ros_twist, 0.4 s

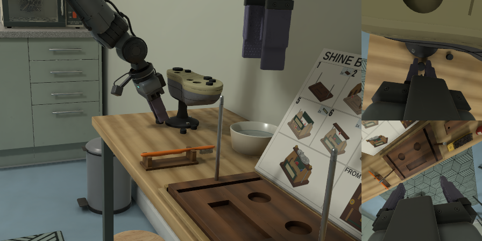R 299 -179 292, 0 0 -100, 0 -100 0, 94. L 194 427 32, 40 14 -91, 32 -95 0, 20. Base. Camera 137 -757 367, 9 96 -28, 100 -8 4

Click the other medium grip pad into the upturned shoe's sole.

right_twist: {linear: {x: 0.000, y: 0.000, z: 0.000}, angular: {x: 0.00, y: 0.00, z: 0.00}}
right_gripper: {position: 0.094}
left_twist: {linear: {x: 0.001, y: 0.000, z: 0.169}, angular: {x: 0.00, y: 0.00, z: 0.00}}
left_gripper: {position: 0.000}
cmd_vel: {linear: {x: 0.000, y: 0.000}, angular: {z: 0.000}}
